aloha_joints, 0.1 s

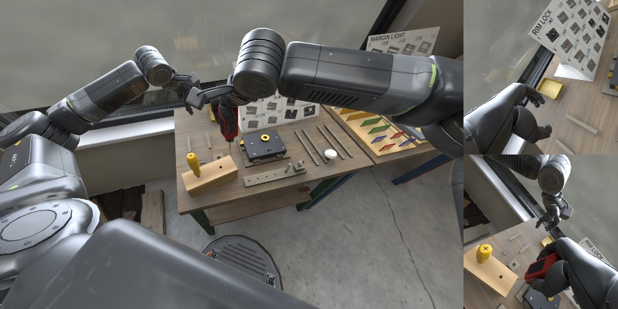R joints 105 3 -86 99 74 -68 48, 392 171 247, 1 -1 -100, 61 79 0, 36, tips 15 19 125, 21 69 125, 4 70 125, -13 70 121, -27 67 109. L joints 66 68 -52 107 62 -73 36, 516 355 172, 0 0 -100, -100 -1 0, 46, tips 15 -17 124, 23 -77 125, 6 -77 126, -10 -40 66, -22 -39 59. Torso joints 259. Base. Head 21 51. Camera 97 30 558, 53 22 -81, 36 -93 -2
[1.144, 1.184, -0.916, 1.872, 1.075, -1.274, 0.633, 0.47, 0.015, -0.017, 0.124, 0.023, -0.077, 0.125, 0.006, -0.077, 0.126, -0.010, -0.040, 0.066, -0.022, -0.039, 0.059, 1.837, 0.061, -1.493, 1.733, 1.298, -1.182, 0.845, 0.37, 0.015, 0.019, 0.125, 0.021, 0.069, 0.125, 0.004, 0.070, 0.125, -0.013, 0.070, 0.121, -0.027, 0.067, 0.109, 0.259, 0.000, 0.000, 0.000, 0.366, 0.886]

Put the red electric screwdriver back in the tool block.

[1.145, 1.182, -0.916, 1.872, 1.073, -1.275, 0.634, 0.48, 0.015, -0.017, 0.124, 0.023, -0.077, 0.125, 0.006, -0.077, 0.126, -0.010, -0.041, 0.066, -0.021, -0.040, 0.059, 1.877, -0.010, -1.478, 1.782, 1.271, -1.256, 1.025, 0.21, 0.018, 0.060, 0.109, 0.020, 0.047, 0.118, 0.005, 0.058, 0.121, -0.013, 0.064, 0.120, -0.027, 0.067, 0.109, 0.259, 0.000, 0.000, 0.000, 0.365, 0.886]
